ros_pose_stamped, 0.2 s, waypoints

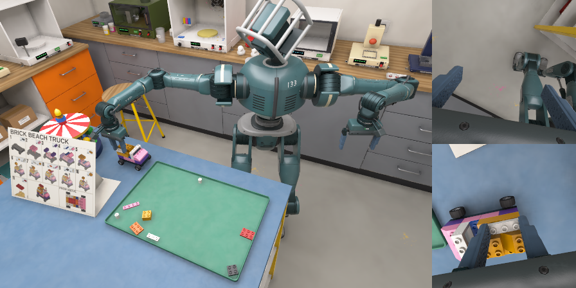R 226 -683 92, 1 0 -100, -34 -94 -1, 40. L 249 328 148, 0 1 -100, 0 -100 -1, 110. Base. Camera 1116 -137 906, -75 -9 -66, -8 100 -5
right_pose: {position: {x: 0.2261, y: -0.6835, z: 0.0923}, orientation: {x: -0.985, y: 0.173, z: -0.002, w: 0.003}}
right_gripper: {position: 0.0401}
left_pose: {position: {x: 0.2492, y: 0.3283, z: 0.1475}, orientation: {x: -1.000, y: 0.000, z: -0.002, w: 0.003}}
left_gripper: {position: 0.1100}
base: {forward: 0.0000, left: 0.0000, turn_left: 0.000}

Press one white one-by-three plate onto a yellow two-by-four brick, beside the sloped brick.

right_pose: {position: {x: 0.2261, y: -0.6835, z: 0.0883}, orientation: {x: -0.985, y: 0.173, z: -0.002, w: 0.003}}
right_gripper: {position: 0.0294}
